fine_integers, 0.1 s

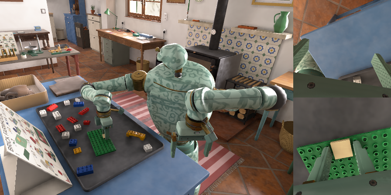R 481 -249 29, -2 0 -100, 58 82 -1, 38. L 567 196 183, 1 0 -100, 53 -85 1, 110. Base. Camera 1105 281 664, -80 -39 -46, -46 89 4
48094,-24864,2889,-9471,-29773,103,3843,56732,19620,18263,30108,8717,143,11000,0,0,0

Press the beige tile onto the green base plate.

48016,-24821,3084,-9461,-29756,133,4563,56747,19603,18215,30108,8718,135,11000,-2,-7,2
